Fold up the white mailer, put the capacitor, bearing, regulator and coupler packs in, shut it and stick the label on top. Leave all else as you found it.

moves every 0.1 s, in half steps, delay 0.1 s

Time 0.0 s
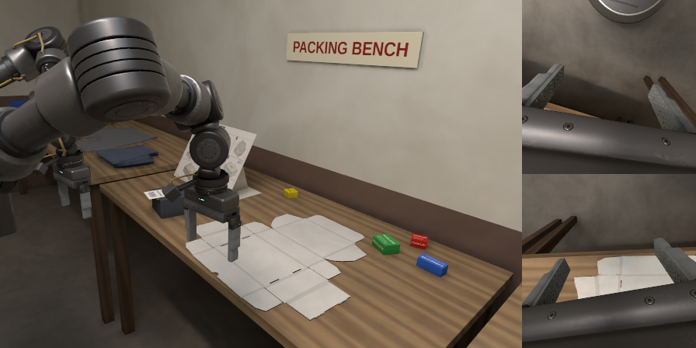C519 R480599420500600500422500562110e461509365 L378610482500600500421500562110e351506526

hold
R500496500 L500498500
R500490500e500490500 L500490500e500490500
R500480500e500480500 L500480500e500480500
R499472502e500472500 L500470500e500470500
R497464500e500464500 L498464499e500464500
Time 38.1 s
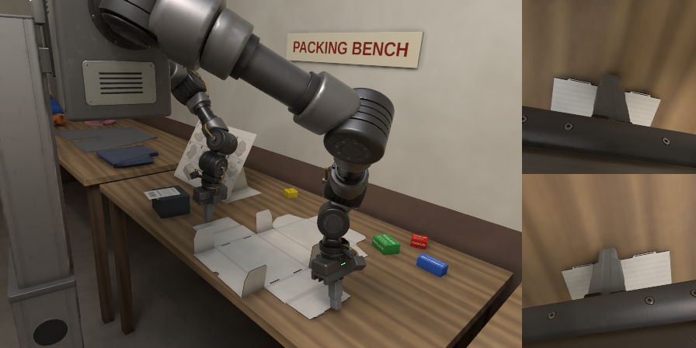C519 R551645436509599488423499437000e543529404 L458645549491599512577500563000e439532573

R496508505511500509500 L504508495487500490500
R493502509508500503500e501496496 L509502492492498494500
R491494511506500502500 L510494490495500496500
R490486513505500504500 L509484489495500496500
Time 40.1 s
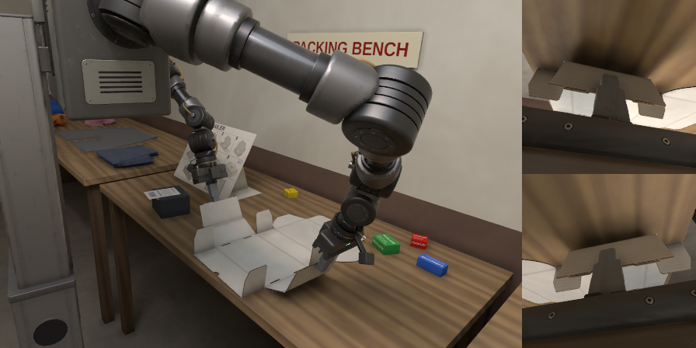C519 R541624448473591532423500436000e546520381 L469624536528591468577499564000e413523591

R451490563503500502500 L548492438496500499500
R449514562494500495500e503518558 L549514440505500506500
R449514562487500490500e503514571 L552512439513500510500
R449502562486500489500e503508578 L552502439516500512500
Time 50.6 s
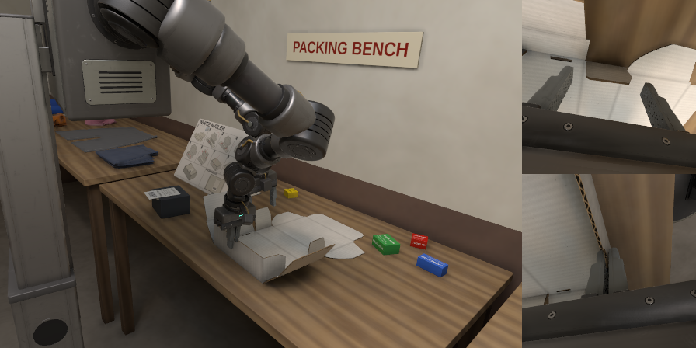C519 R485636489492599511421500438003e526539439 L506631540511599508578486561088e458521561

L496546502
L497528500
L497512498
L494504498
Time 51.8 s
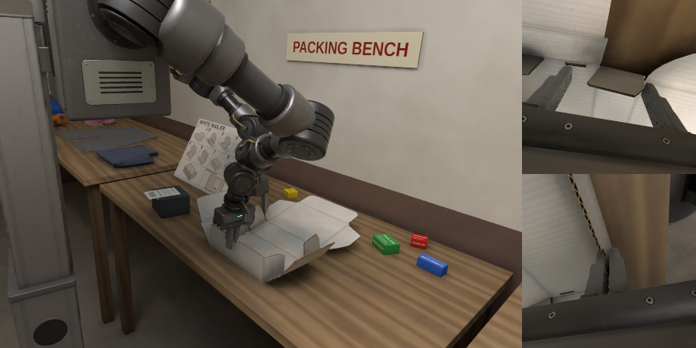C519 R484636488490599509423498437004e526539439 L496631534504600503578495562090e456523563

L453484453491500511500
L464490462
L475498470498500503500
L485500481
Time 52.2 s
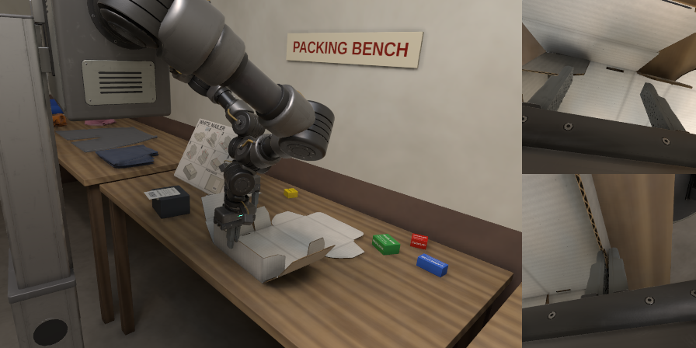C519 R485636489492599511421500438003e526539439 L488629526499600499579501562088e455523564

hold
L498500496
hold
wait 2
L496502499501500498468
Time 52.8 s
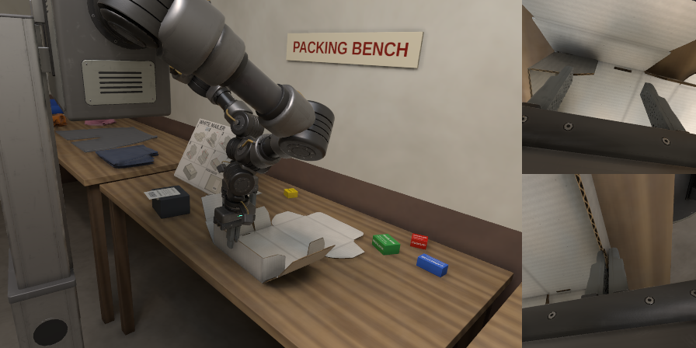C519 R485636489492599511421500438003e526539439 L487629525498600498579502562088e455524563

L494504495
L487508490501498498500
L484512488502498497500
L488512493
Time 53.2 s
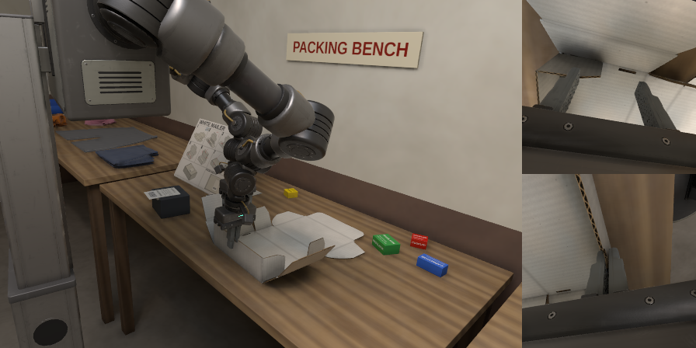C519 R485636489491599511421499439003e526539439 L485629522499600499578502562058e455525563

L494514498
L494514498
hold
hold
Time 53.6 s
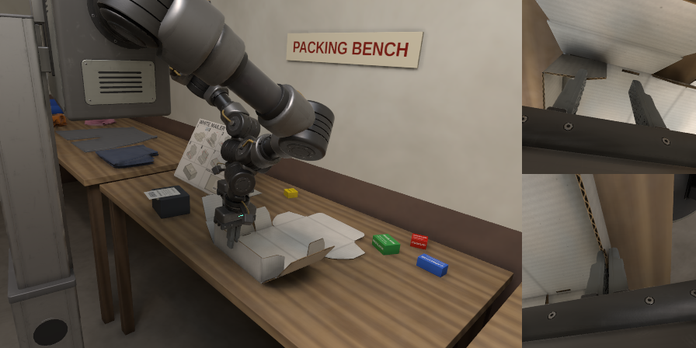C519 R485636489491599511421499439003e526539439 L484629522500600499578501562055e454525563

L503500500501502498533
L510486503501504498500
L515476514501504498500
L515472529499502502500
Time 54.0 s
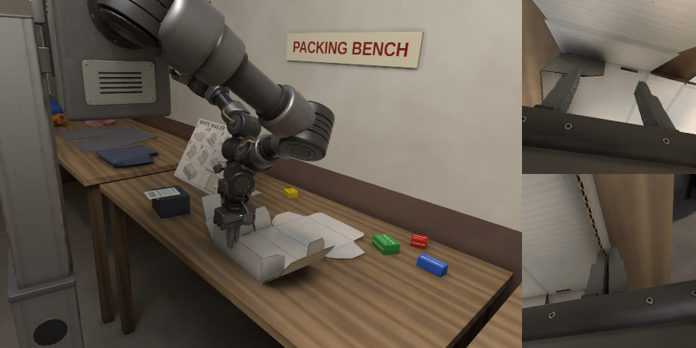C519 R485636489492599511421500438003e526539439 L486627523500600499580500561086e455523564

L516478551498500506500e500466520
L519488568497500508500
L522500570495500506500
L521512564494500508500
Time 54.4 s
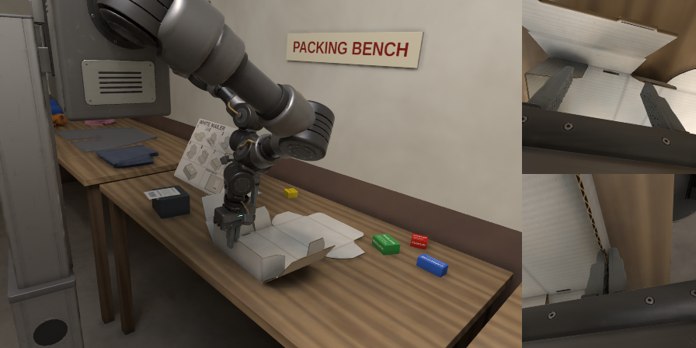C519 R485636489492599511421500438003e526539439 L489624535496600497580505560088e454518568

L520528546
L519540525
L520538500
L521528483
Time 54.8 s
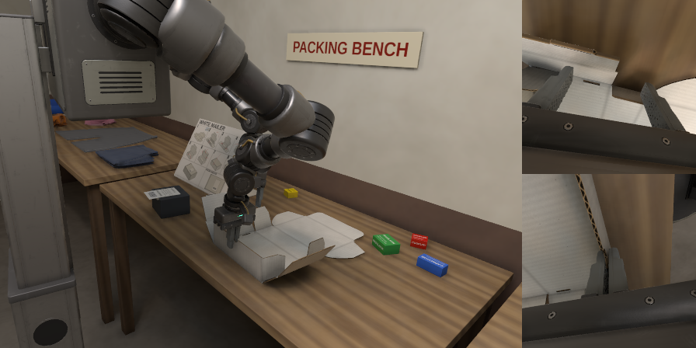C519 R485636489492599511421500438003e526539439 L493630541493600495579509560088e455521566

L525518471502500497500
L530512465
L533504460
L530500465501500498500
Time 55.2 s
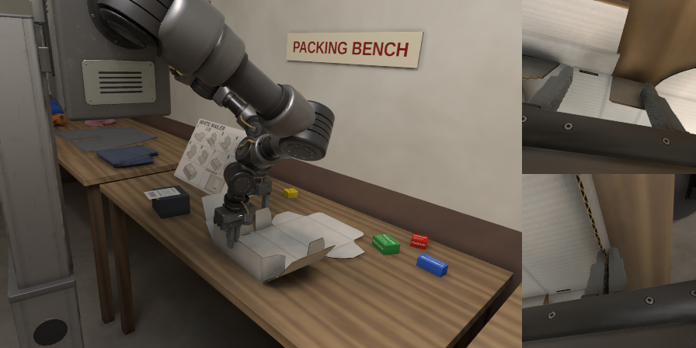C519 R485636489492599511421500438003e526539439 L499633534494600496579507560088e460525556

L523500477502500497500
L512502494504500495500
L503504515502500494500
L497506533503500492500
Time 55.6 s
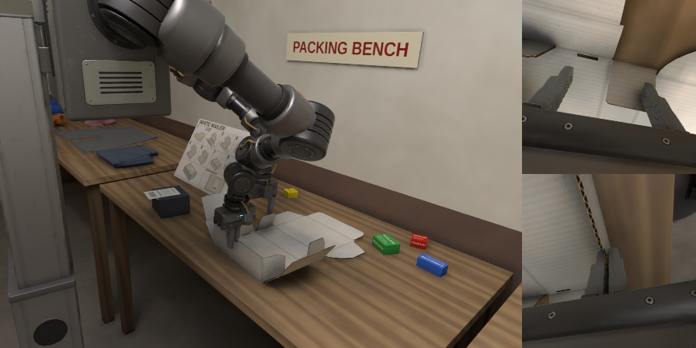C519 R485636489492599511421500438003e526539439 L502634533497600498580504560088e461526554

L501508541507500491500
L511512539509500489500
L519516528509500489500
L521518516509500489500
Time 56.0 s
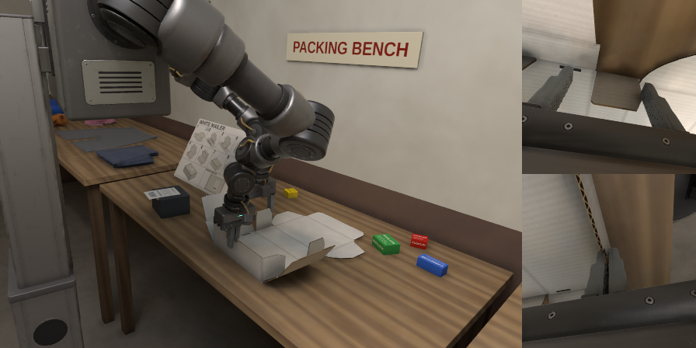C519 R485636489492599511421500438003e526539439 L503636539503600502580496560088e459526557

L517516501507500491500e504506488
L511512493505500494500
L506506492
hold
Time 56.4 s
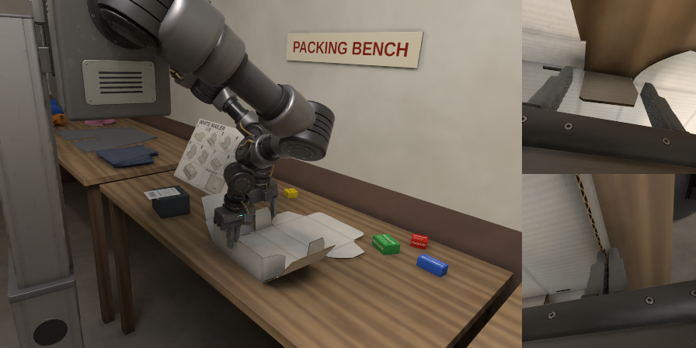C519 R485636489492599511421500438003e526539439 L506639540508599506579489560088e459527555

hold
hold
L493502499501498498500
L486502499
L482502497
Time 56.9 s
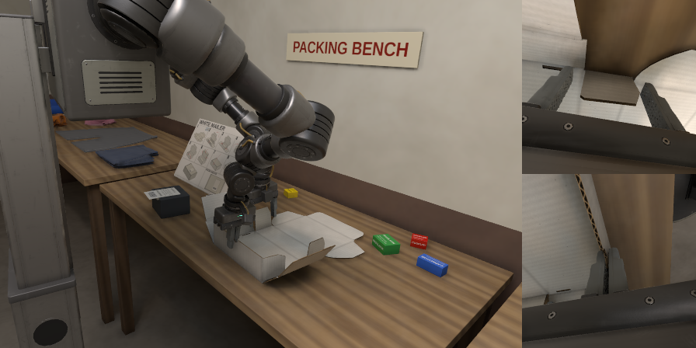C519 R485636489492599511421500438003e526539439 L506639540509599507579489560088e459528555

L485500496
L485492493499500502500
L483484492496500505500
L481478488495500506500
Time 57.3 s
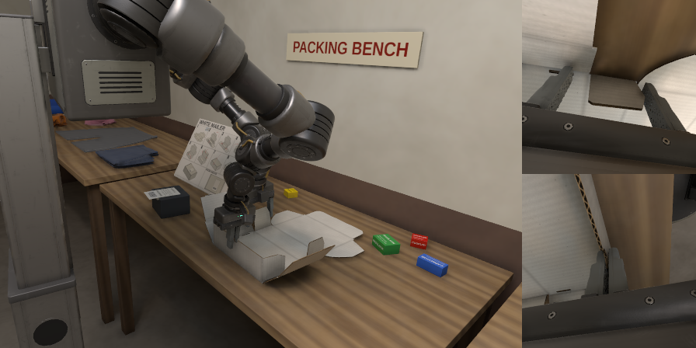C519 R484636489491599511422500438003e526539439 L503638539509599507579489561089e457527558

L480476487494500508500
L477476484493500509500
L477478484493502509500
L483488487
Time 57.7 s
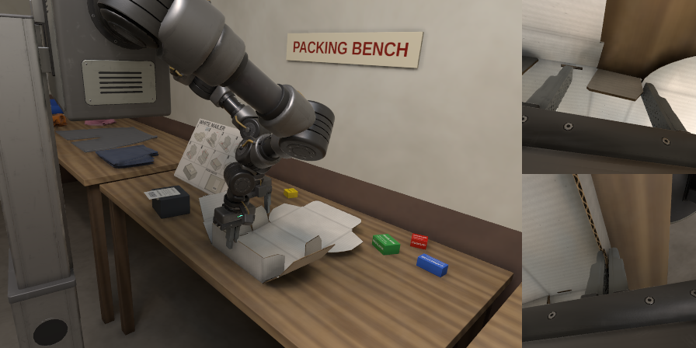C519 R484636489490599511422499437003e526539439 L500633537505600504579494561090e457524561

hold
hold
hold
L484494488496500505500
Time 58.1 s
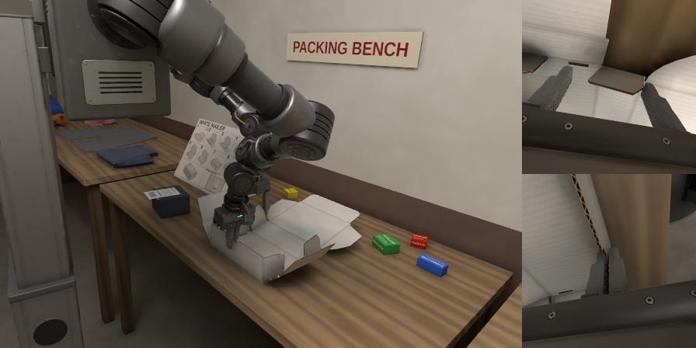C519 R484636489490599510422499437003e526539439 L498631536504600502579496561090e457523562

L475484480495500506500
L465480473495500506500
L460484469495500506500
L457488464495500506500e498494506
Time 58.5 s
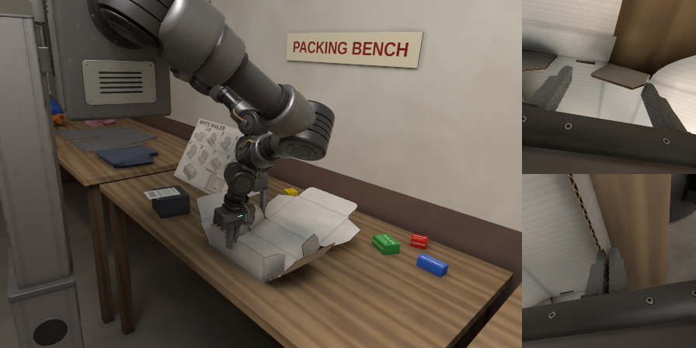C519 R484636488490599510423499437003e526539439 L495628533502600501579497561090e456522564

L459494465495502506500
L460502467
L465508467495500506500
L469514471
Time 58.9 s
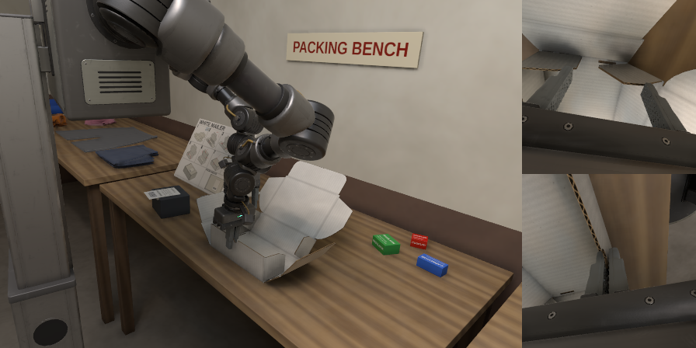C519 R484636488490599510423499437003e526539439 L488625527501600500579499561089e455521565

L477518477
L485518486
L492516494
L496514499
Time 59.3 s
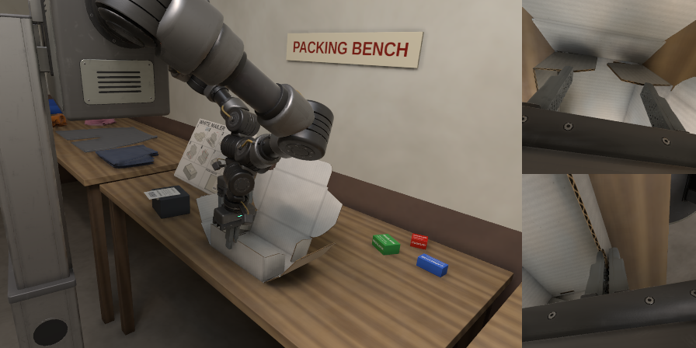C519 R484636488491599510422499437003e526539439 L484626523501600500579499561088e455522565

hold
hold
L494516498496500505468
L492520497498498503500
L488526493498496503500
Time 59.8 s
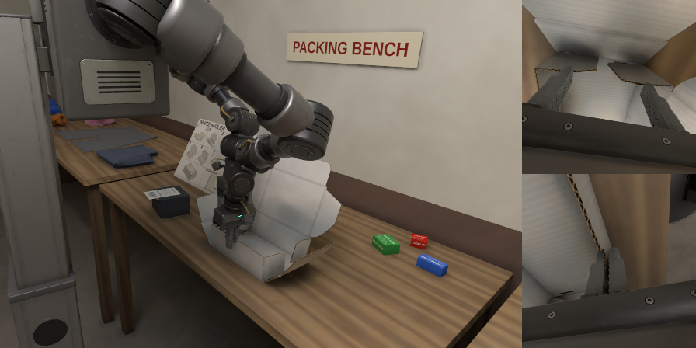C519 R484636488490599510422499437003e526539439 L484626523501600500579499561085e455523564

L486526492499494502500
L487520490500494500500
L489518494
hold
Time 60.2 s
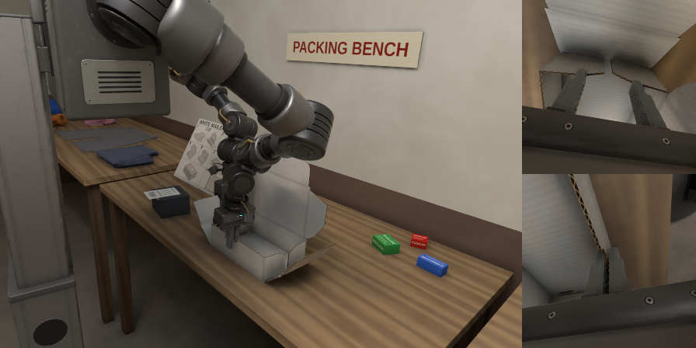C519 R484636489491599511422500437003e526539439 L483629521502600501577498564056e454525564

L490516497498498503500
hold
hold
hold
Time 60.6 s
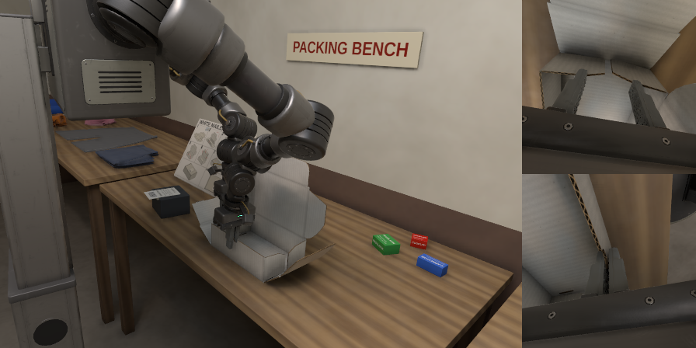C519 R484636489491599511422499437003e526539439 L483629521502600501576498564056e454525564

L500500500500500500500
hold
hold
hold
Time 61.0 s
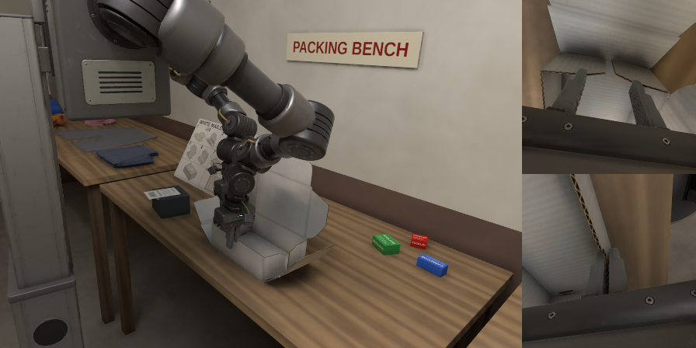C519 R484636489491599511422500437003e526539439 L483628521503600501577497564056e454525564

hold
hold
L500500500500500500500
hold
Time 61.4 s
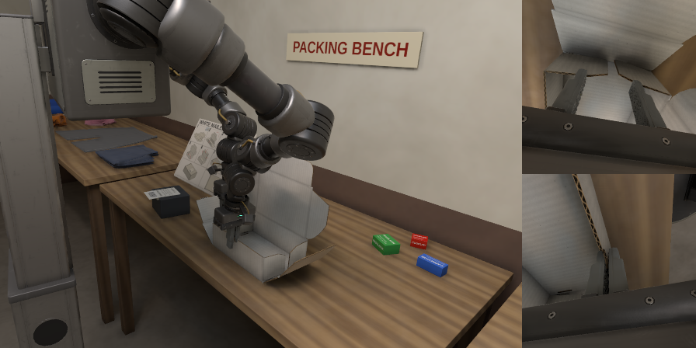C519 R484636489491599511422500437003e526539439 L483628521503600501576497564056e454525564

hold
L500502500
L500500500500500500500
hold
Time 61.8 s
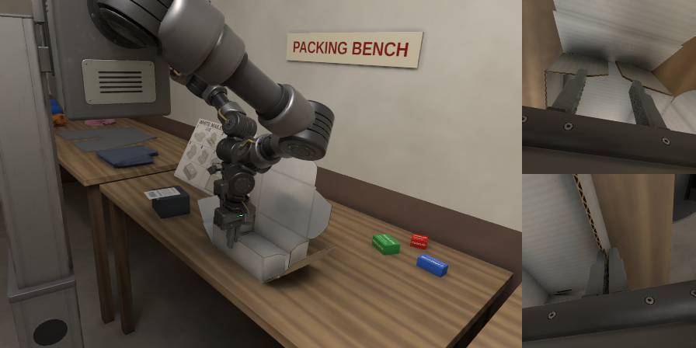C519 R484636489491599511422500438003e526539439 L483628521503600501576497564056e454525564

hold
hold
hold
R498498499499498502540 L500502500500500500507
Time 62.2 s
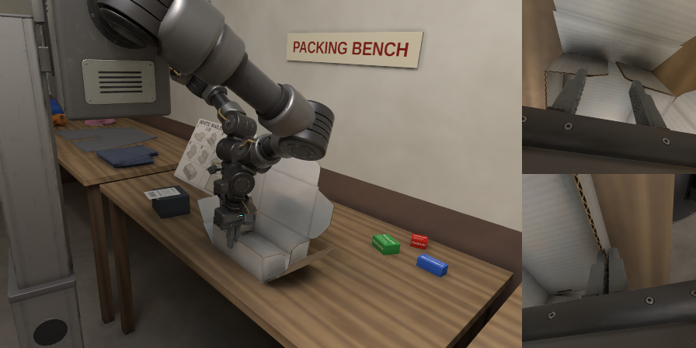C519 R484636489491599511422500438003e526539439 L483628521503600502576496564056e454525564

R497494498499496502540
R495492496500494500540
R497490498500494500540 L498504499499500502500
R500482497500498500533
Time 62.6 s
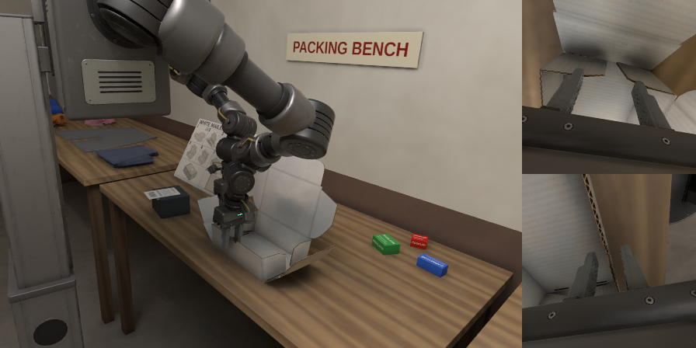C519 R484635488491599511424500435045e527538439 L483628521503600502576497564063e454525564

R501468496500504503500
R507442488501514506500
R517422478502524507500
R541424456501538506500
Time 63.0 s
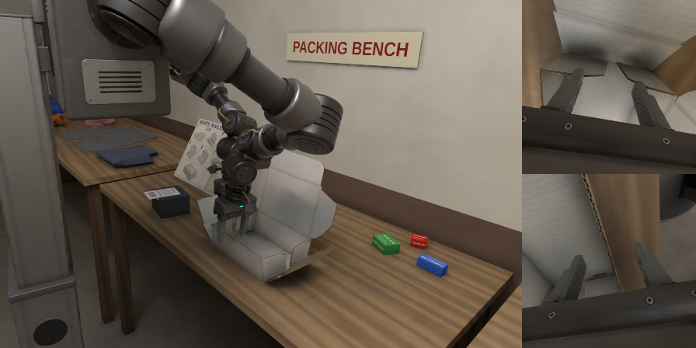C519 R485624486489599513419498442064e532534435 L483628521503600501576497564063e454525564

R566438435498548506500e559460414
R582448420498554506500e558456396
R588450416498556506500
R589458417498556506500
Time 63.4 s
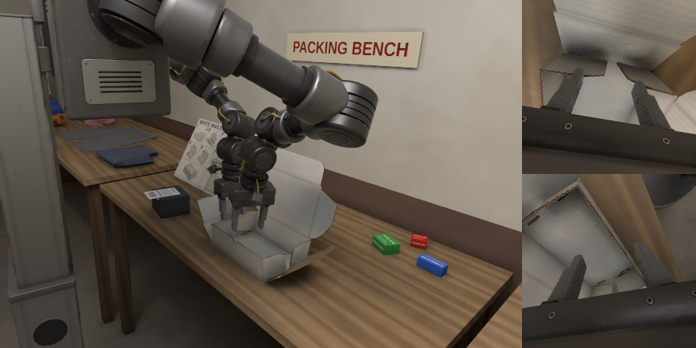C519 R498613474490598515405495469064e541527421 L483628521503600501576497564063e454525564

R593468423498556506500
R600486430496556505500
R609500438498554503500
R614512441498554503500e503476411
